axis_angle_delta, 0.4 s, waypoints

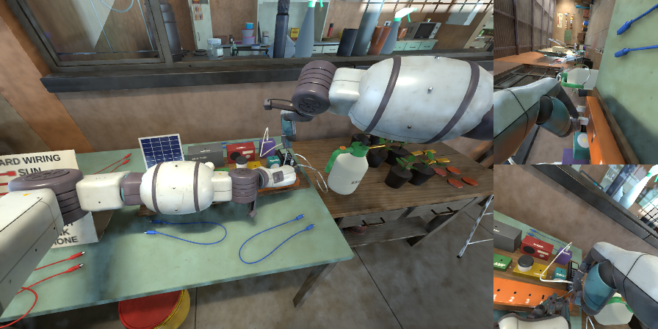R 758 -51 222, -1 0 -100, 100 5 -1, 0, tips 24 49 134, 28 65 136, 9 56 79. L 756 -53 81, 81 -3 -59, -15 95 -26, 0, tips 19 -51 152, 24 -71 155, 9 -56 79. Base. Camera 230 11 576, 75 10 -66, 14 -99 0

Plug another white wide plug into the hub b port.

right position: 0.2 0.0 0.0; rotation: -0.18 -0.40 0.90 0.7; gripper: 0.1; thumb: 0.1 0.6 -0.3; index: 0.1 -0.5 -0.3; middle: 0.0 -0.1 0.0
left position: 0.2 0.2 -0.8; rotation: -0.99 -0.06 0.14 1.2; thumb: 0.4 -1.1 -0.3; index: 0.2 1.5 -0.5; middle: 0.0 0.0 0.0
base: 0.0 0.0 0.0
